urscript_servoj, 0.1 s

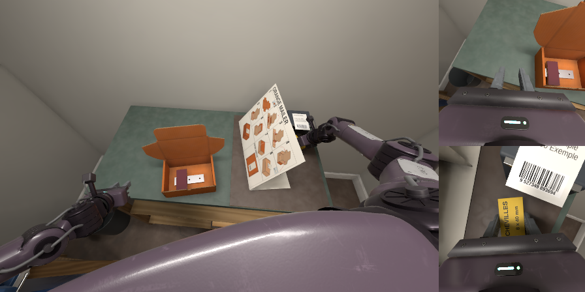R joints 33 56 -55 41 -37 7 58, 515 -569 25, 42 4 -91, 9 -100 0, 50. L joints 39 81 -90 125 7 -38 79, 442 260 178, 70 -10 -71, -15 -99 0, 30. Torso joints 943. Base. Head -16 56. Camera 123 -21 781, 53 -15 -83, -27 -96 0
servoj([0.5791, 0.9731, -0.9612, 0.7176, -0.6436, 0.1151, 1.0197]) # right
rq_move(140) # right
servoj([0.6875, 1.4111, -1.5676, 2.1783, 0.1144, -0.6581, 1.3862]) # left
rq_move(185) # left
set_torso([0.943])
set_base([0.000, 0.000, 0.0000])
set_head([-0.2783, 0.9783])

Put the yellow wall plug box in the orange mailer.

servoj([0.5741, 0.9750, -0.9586, 0.7268, -0.6410, 0.1109, 1.0236]) # right
rq_move(162) # right
